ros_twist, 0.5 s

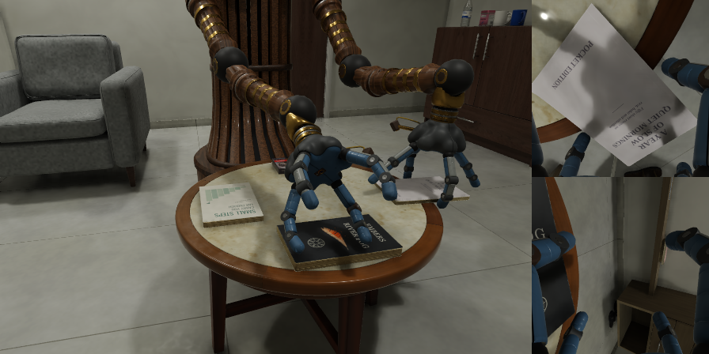R 1080 -63 518, 90 0 -44, 31 -71 64, 160, tips 0 -90 179, 90 0 179, 0 90 179, -90 0 179. L 820 291 425, 0 -10 -99, -100 8 0, 148, tips 0 84 179, 146 0 157, 0 -84 179, -146 0 157. Camera 1562 -292 813, -90 19 -38, 21 98 -1

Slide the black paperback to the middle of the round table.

right_twist: {linear: {x: 0.026, y: -0.001, z: -0.047}, angular: {x: -0.01, y: -0.09, z: 0.01}}
right_gripper: {position: 0.159}
right_thumb: {thumb_x: 0.000, thumb_y: 0.000, thumb_z: 0.000}
right_index: {index_x: 0.000, index_y: 0.000, index_z: 0.000}
right_middle: {middle_x: 0.000, middle_y: 0.000, middle_z: 0.000}
right_ring: {ring_x: 0.000, ring_y: 0.000, ring_z: 0.000}
left_twist: {linear: {x: 0.000, y: 0.000, z: 0.000}, angular: {x: 0.00, y: 0.00, z: 0.00}}
left_gripper: {position: 0.148}
left_thumb: {thumb_x: 0.000, thumb_y: 0.000, thumb_z: 0.000}
left_index: {index_x: 0.000, index_y: 0.000, index_z: 0.000}
left_middle: {middle_x: 0.000, middle_y: 0.000, middle_z: 0.000}
left_ring: {ring_x: 0.000, ring_y: 0.000, ring_z: 0.000}
